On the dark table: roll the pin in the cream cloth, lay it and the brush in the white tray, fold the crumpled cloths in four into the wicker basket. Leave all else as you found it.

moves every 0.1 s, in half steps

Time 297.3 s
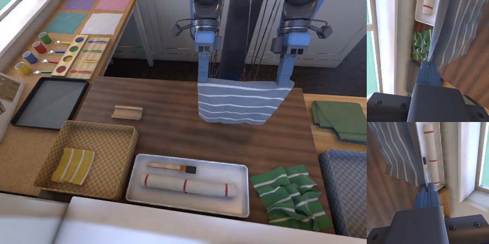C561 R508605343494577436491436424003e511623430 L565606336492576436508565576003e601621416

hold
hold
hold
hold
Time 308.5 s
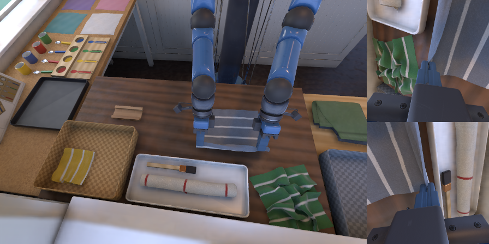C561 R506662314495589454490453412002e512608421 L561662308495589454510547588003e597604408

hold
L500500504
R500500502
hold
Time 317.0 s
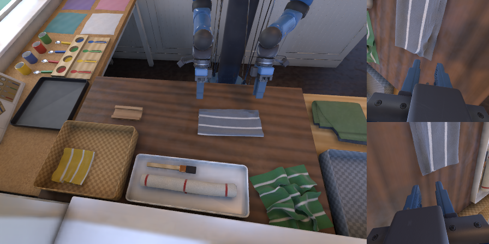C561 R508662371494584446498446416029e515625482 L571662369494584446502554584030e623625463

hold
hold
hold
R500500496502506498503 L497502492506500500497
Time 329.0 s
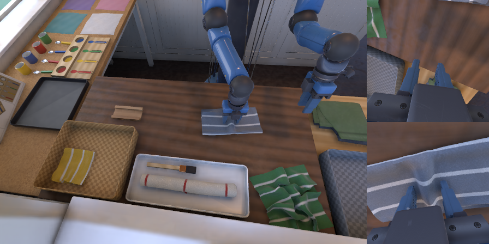C561 R541679348500600500400500501047e525610426 L605649342498597475502525597032e617620431

R498506502
R498506502500500500495
hold
R500504502
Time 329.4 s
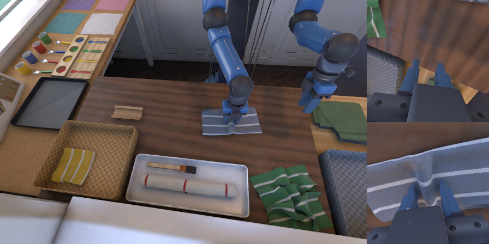C561 R541679348500600500400500501042e525610426 L605649342498597475502525597032e617620431

hold
R500506502500500500495
hold
hold
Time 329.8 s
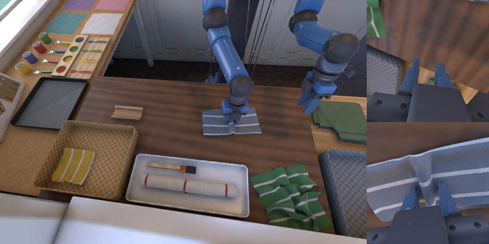C561 R541679348500600499400500501038e525610426 L605649342498597475502525597032e617620431

hold
R500506502502500500495
hold
hold
hold
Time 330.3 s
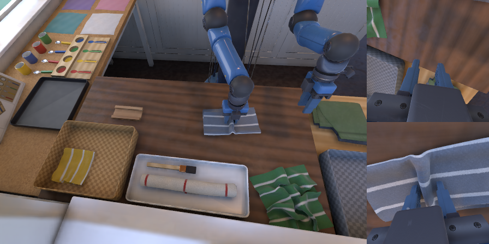C561 R541679348500600500400500501033e525610426 L605649342498597475502525597032e617620431

R498504502500500500495
hold
R500506502
hold
hold
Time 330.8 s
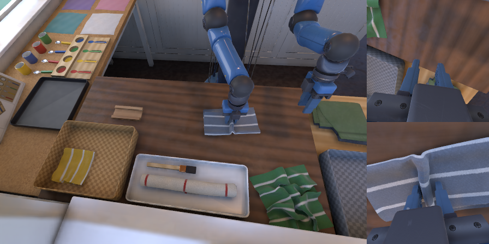C561 R541679348500600499400500501028e525610426 L605649342498597475502525597032e617620431

hold
R500506502502500500495
hold
hold
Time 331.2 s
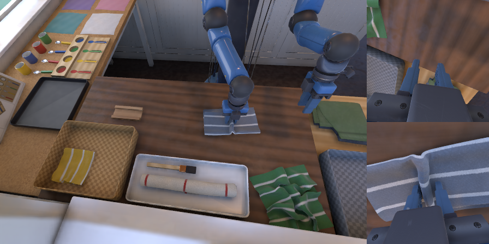C561 R541679348500600500400500501028e525610425 L605649342498597475502525597032e617620431

hold
hold
R498508502
R498508502500500500495
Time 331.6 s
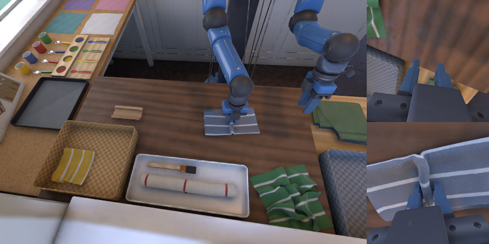C561 R541679348500600500400500501020e525610425 L605649342498597475502525597032e617620431

R498506504
hold
hold
R500508502500500500494
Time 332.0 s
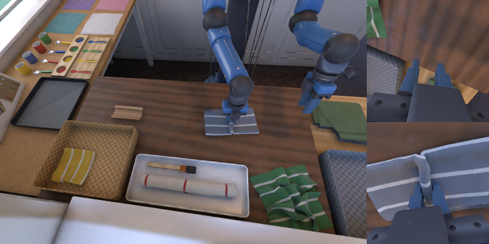C561 R541679348500600499400500501015e525610426 L605649342498597475502525597032e617620431

R500506502
hold
hold
R500506502502500500493
hold
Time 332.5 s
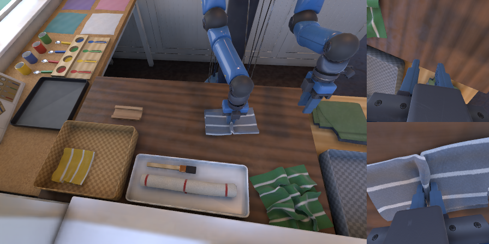C561 R542679348500600500400500501012e525610426 L605649342498597475502525597032e617620431

R498508502500500500495
hold
R498506502
hold
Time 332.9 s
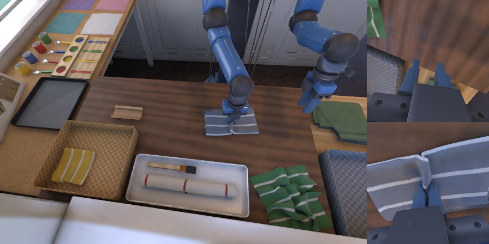C561 R542679348500600499400500501008e525610426 L605649342497597475502525597032e617620431

R498508502502500502497
R498506502502500502497
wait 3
R498504502
R498502502
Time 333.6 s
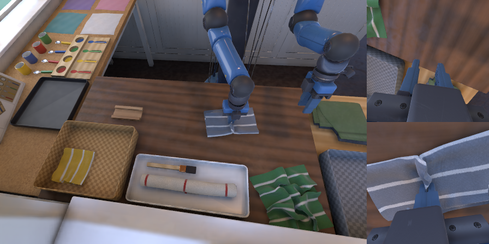C561 R542679348500600500400500501003e525610426 L605649342497597475502525597032e617620431

hold
R498500502
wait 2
R500498500
hold
R500498500
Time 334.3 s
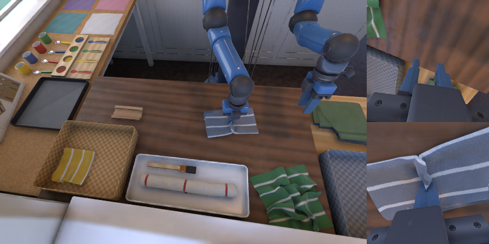C561 R541678348500600500400500501003e525610426 L605649342498597475502525597032e617620431

hold
hold
hold
R500494500
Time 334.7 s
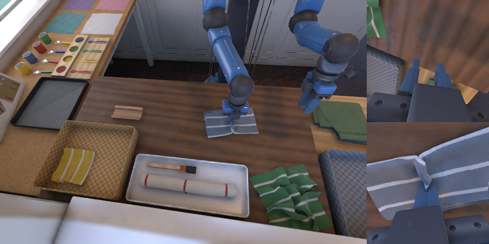C561 R541678348500600500400500501003e525610426 L605649342498597475502525597032e617620431

R500490500
R500486500
R500482500
R500478500500498498500
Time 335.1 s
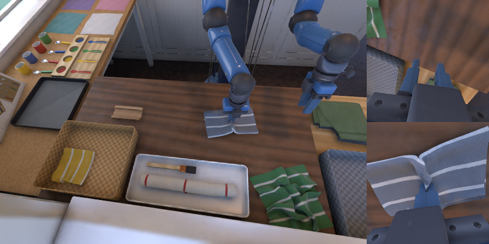C561 R541675348500600500400500501003e525610426 L605649342498597475502525597032e617620431

R498478502
R498478502500500500500
R500480500
R500484500
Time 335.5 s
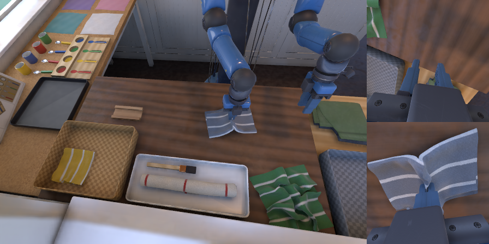C561 R541670348500600500400500500003e525611427 L605649342498597475502525597032e617620431

R500488500
hold
R500498500
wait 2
R500490500
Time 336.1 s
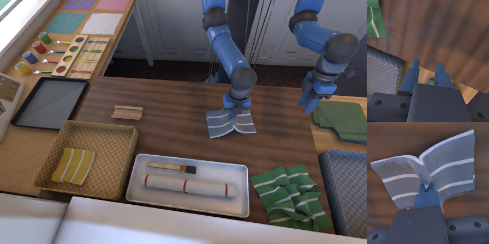C561 R541669348500600500400500500003e525610426 L605649342498597475502525597032e617620431

R500480502
R500468502
R500460500
R502456500
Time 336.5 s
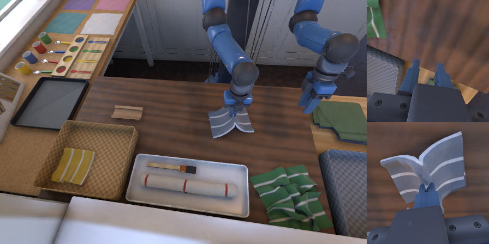C561 R541663348500600500400500500003e525610426 L605649342498597475502525597032e617620431

R500456500
R500456500
R500456500
R498460500496494500500
